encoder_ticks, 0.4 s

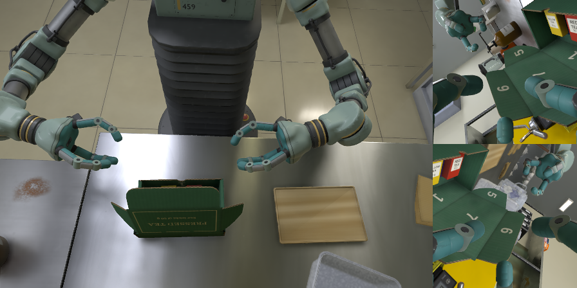R joints 41 46 -22 93 -83 81 98, 534 -181 205, 20 96 -21, -1 21 98, 51, tips 0 -31 147, 33 19 145, -28 15 146. L joints 37 37 -18 107 -100 74 118, 523 105 204, 27 -94 -21, -1 22 -98, 48, tips 0 31 147, 28 -16 146, -28 -16 146. Torso joints 357. Base. Camera 791 48 789, -45 0 -89, -4 100 2
2511,2566,1800,3111,1100,2965,3165,51,0,-31,147,33,19,145,-28,15,146,2464,2464,1840,3263,913,2890,3388,48,0,31,147,28,-16,146,-28,-16,146,357,0,0,2048

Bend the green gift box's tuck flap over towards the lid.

2862,2505,1480,2805,905,3257,2748,46,0,-31,147,27,16,147,-27,15,146,2801,2464,1540,2965,848,3155,2983,45,0,30,147,26,-16,147,-27,-16,146,357,0,0,2048
